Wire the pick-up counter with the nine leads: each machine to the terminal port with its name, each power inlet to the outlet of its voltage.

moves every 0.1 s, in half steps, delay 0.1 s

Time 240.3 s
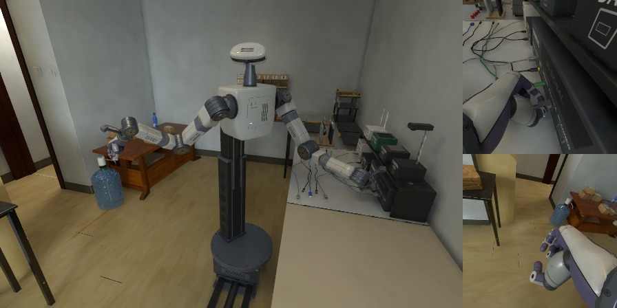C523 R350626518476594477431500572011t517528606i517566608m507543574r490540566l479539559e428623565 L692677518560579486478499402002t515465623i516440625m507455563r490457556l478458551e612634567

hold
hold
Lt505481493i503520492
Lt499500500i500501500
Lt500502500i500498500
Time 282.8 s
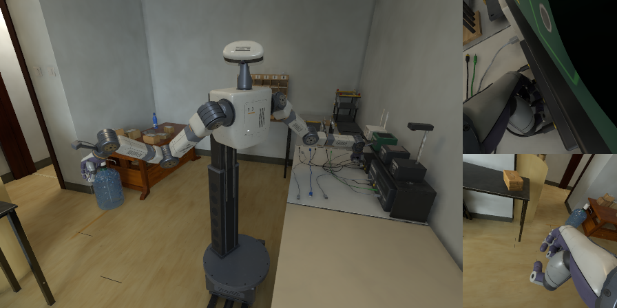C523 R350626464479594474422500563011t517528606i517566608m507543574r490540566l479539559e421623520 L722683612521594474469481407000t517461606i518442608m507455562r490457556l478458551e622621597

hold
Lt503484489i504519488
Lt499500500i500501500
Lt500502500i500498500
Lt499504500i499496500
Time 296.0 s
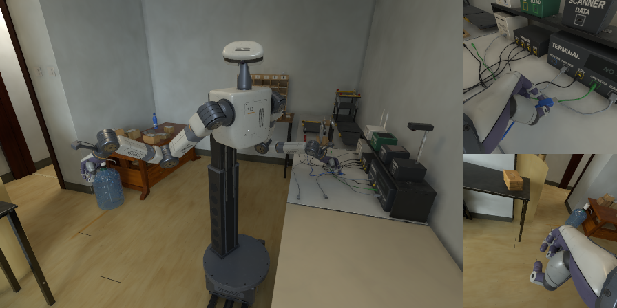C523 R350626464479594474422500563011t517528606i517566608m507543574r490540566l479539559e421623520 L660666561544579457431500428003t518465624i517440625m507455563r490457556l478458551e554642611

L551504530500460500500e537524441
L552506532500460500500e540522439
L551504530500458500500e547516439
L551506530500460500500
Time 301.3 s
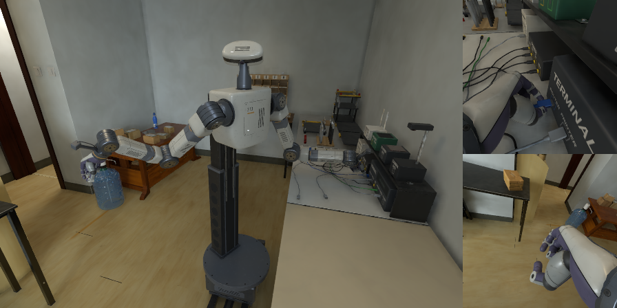C523 R349626464479594474422500563011t517528606i517566608m507543574r490540566l479539559e421623520 L708677574560578484474500403002t513464624i516439625m507455563r490457556l478458551e594643584

L507500493500496500500
L510500490500492500500e514496489
L512502489500490500500
L513500491500490498500
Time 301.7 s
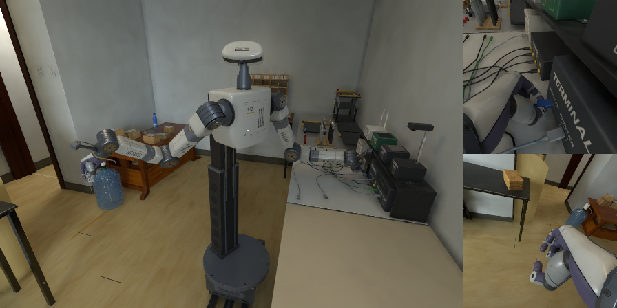C523 R349626464479594474422500563011t517528606i517566608m507543574r490540566l479539559e421623520 L708677573561578487479500402002t512464623i515439625m507455563r490457556l478458551e595643582

L511500492500494498500t509465482
L511502492
hold
hold
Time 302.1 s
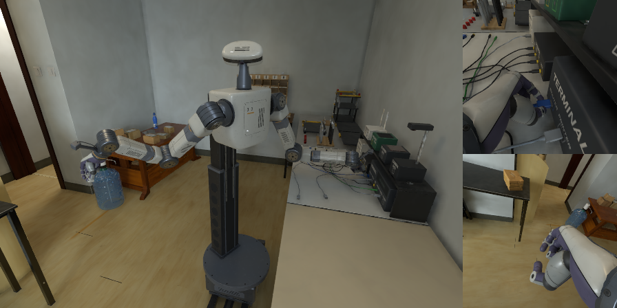C523 R349626464479594474422500563011t517528606i517566608m507543574r490540566l479539559e421623520 L708677573561578489482500402001t512463623i515439625m507455563r490457556l478458551e596643581

L513504491500498500500
L514506491
L514504491t511466483i508537479
L513500491500500498500
L513498493
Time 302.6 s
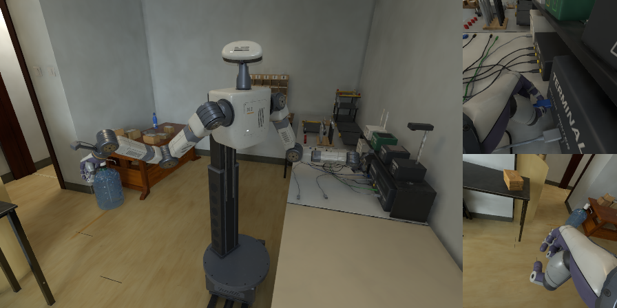C523 R349627464479594474422500563011t517528606i517566608m507543574r490540566l479539559e421623520 L709677573561578490483501401002t512463623i515439625m507455563r490457556l478458551e597642580

L513496493
L513498493
L511502494
L511504494
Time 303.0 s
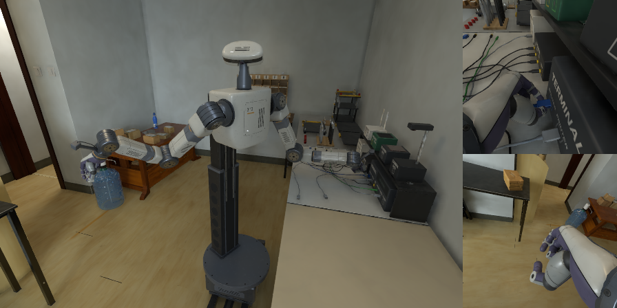C523 R349626464479594474422500563011t517528606i517566608m507543574r490540566l479539559e421623520 L709677573561578490484501401002t513464623i515439625m507455563r490457556l478458551e597642579

L511506494
L511504494
L511500494
L511496494
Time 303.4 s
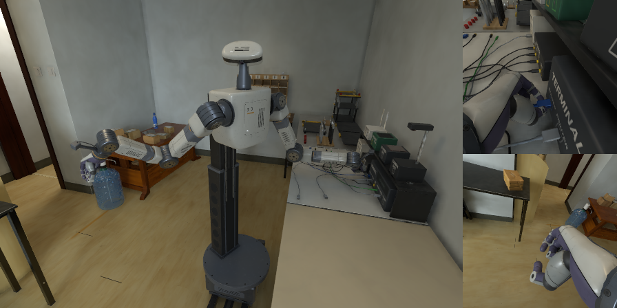C523 R349626464479594474422500563011t517528606i517566608m507543574r490540566l479539559e421623520 L709677573562578490484501401002t513464623i515439625m507455563r490457556l478458551e597642579

L513496493
hold
L511500494t511466482
L511502494
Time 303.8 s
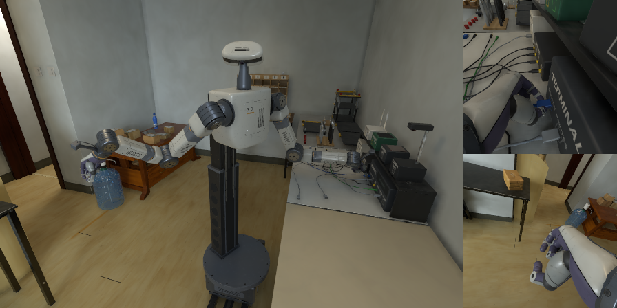C523 R349626464479594474422500563011t517528606i517566608m507543574r490540566l479539559e421623520 L709677573561578491484501401002t513464623i515439625m507455563r490457556l478458551e597642579

hold
hold
L507500496498510500500
L502500500498518500500
L498500502500524498500
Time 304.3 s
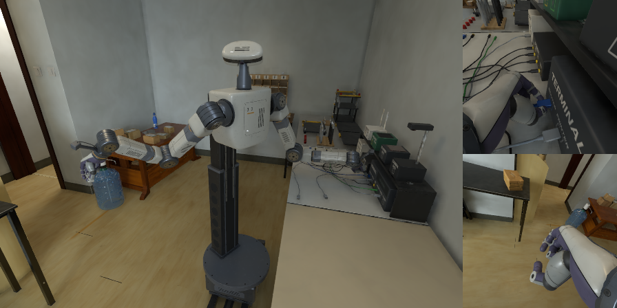C523 R349626464479594474422500563011t517528606i517566608m507543574r490540566l479539559e421623520 L709677573561578487478500402002t514464623i515439625m507455563r490457556l478458551e596643582

L497500505500522498500
L496498503500516498500
hold
hold
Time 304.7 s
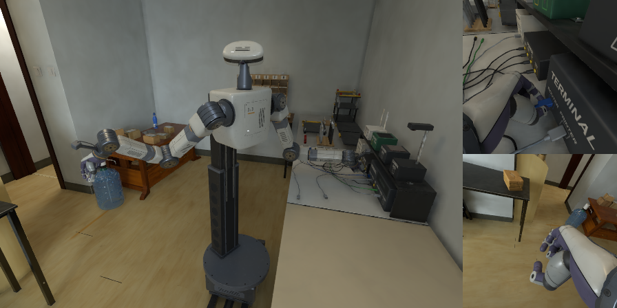C523 R350626464479594474422500563011t517528606i517566608m507543574r490540566l479539559e421623520 L709677573560578480468500405002t517464624i516439625m507455563r490457556l478458551e593643587

L498498498
hold
Lt503481493i504521492
Lt499500500i500501500
Lt500502500i499498500
Lt500504500i499496500
Lt500509500i500494500m500500502r500501502l500501501
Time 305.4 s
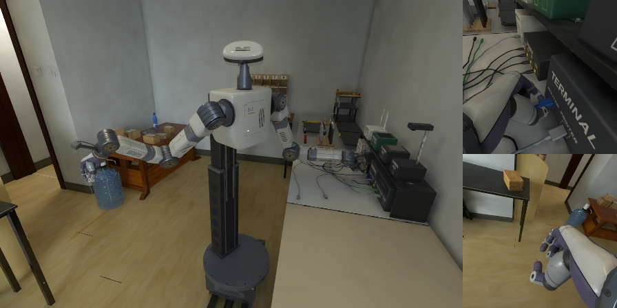C523 R350626464479594474422500563011t517528606i517566608m507543574r490540566l479539559e421623520 L708677573560578480468500405006t517467624i515436626m507455563r490457556l478458551e593643587

Lt499508500i500493499m500499504r500501504l500500503
Lt498505500i499497500m500502507l500501503
Li499500500m499502508r500501506l501502506
Li500502500m499501506
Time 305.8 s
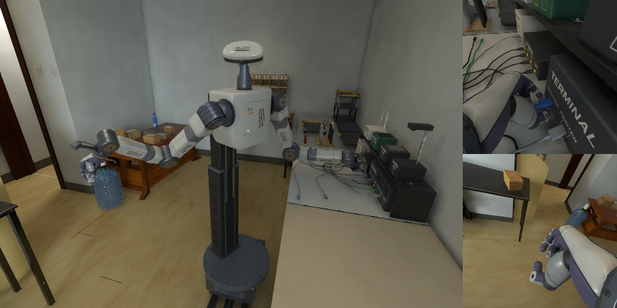C523 R350626464479594474422500563011t517528606i517566608m507543574r490540566l479539559e421623520 L708677573560578480468500405017t516474624i515430625m507455567r490458559l478459554e593644587

Lm500501503r500501505l500500503
Lm500500502r500500502l500500502
Lr500500502
L500498500
L500496500l501500501
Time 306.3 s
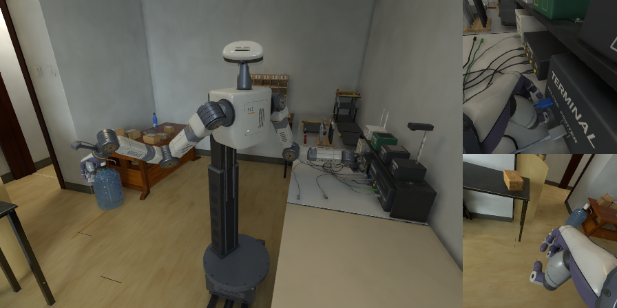C523 R350626464479594474422500563011t517528606i517566608m507543574r490540566l479539559e421623520 L708677573560578480468500405015t515475624i515432625m506457574r490460566l478461559e593644587

L496490503
L491480504
L481470506
L471462508e482502520
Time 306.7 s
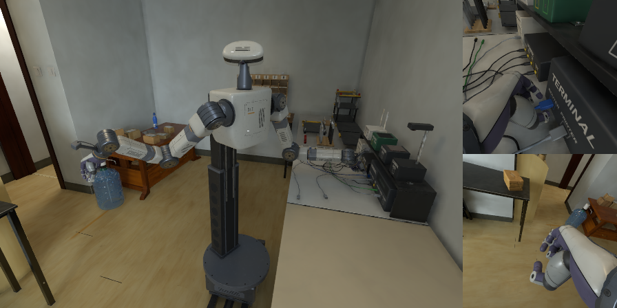C523 R350626464479594474422500563011t517528606i517566608m507543574r490540566l479539559e421623520 L707675573560578480468500405015t515475624i515432625m506457574r490459566l479461560e592644587

L467462511
L473468510
L483480506
hold
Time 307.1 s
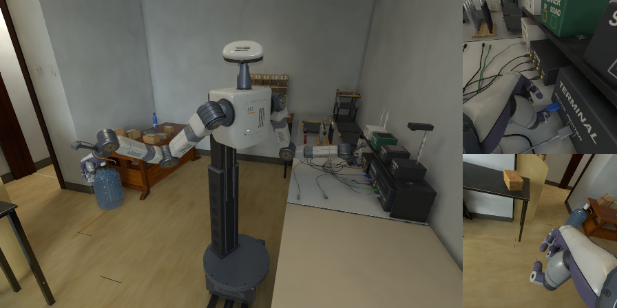C523 R349626464479594474422500563011t517528606i517566608m507543574r490540566l479539559e421623520 L701667576560578480468500405015t515475624i515432625m506457574r490459566l479461560e588644591

hold
hold
L500500500
B501499501
B505492511
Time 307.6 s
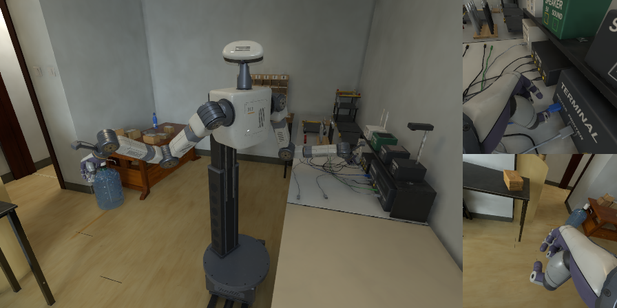C523 R350626464479594474422500563011t517528606i517566608m507543574r490540566l479539559e421623520 L701666576560578480468500405015t515475624i515432625m506457574r490459566l479461560e587644592

B512479527
R501502494 B519466543
L498496490 B523457552
B521457551
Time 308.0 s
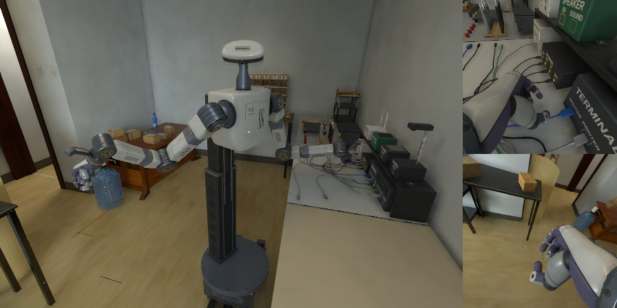C523 R355626439481594472417500555011t517528606i517566608m507543574r490540566l479539559e421623505 L694667583561578485476500403015t515475624i515432625m506457574r490459566l479461560e582644589

B515464542
B508478526
hold
hold
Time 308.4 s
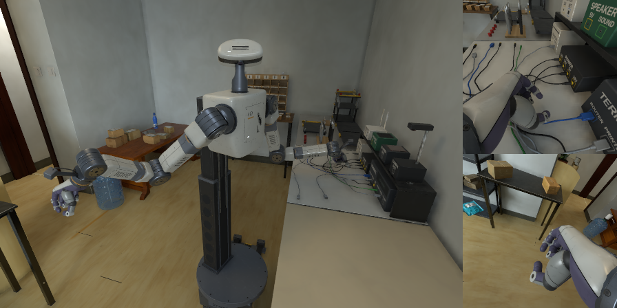C523 R362627408485594471411500546011t517528606i517566608m507543574r490540566l479539559e420623479 L684666587563578492487501401015t515475624i515432625m506457574r490459566l479461560e570644581

hold
hold
hold
hold
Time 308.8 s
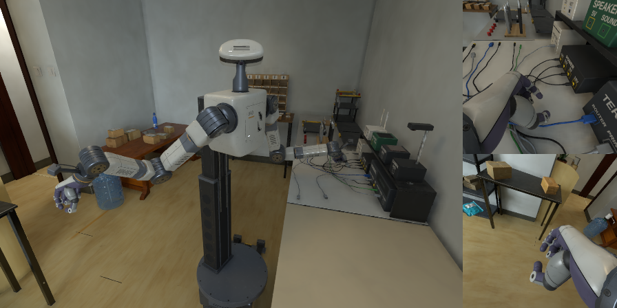C523 R362626411484594470411500546011t517528606i517566608m507543574r490540566l479539559e421623480 L685666588562578492487500401015t515475624i515432625m506457574r490459566l479461560e571644582

hold
hold
hold
hold
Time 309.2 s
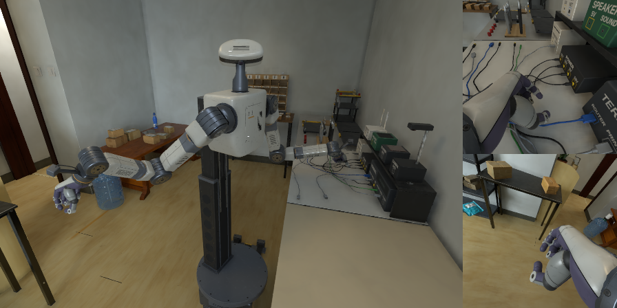C523 R362626411484594470411500546011t517528606i517566608m507543574r490540566l479539559e421623479 L685666588562578492487500401015t515475624i515432625m506457574r490459566l479461560e571644582

L486500493500506500500
L472502485500516500500
L452504475500526500500
L438502468500534500500
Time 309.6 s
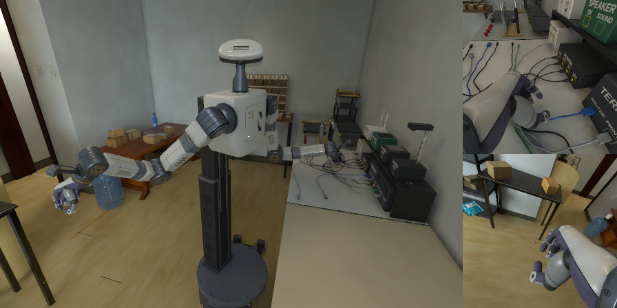C523 R362626410484594470411500546011t517528606i517566608m507543574r490540566l479539559e421623479 L681667585562578487479500402015t515475624i515432625m506457574r490459566l479461560e567645583

L429504463500538500500e419492553
L429504462500540500500e422484559
L429506462500540500500e427478560
L431506461500540500500
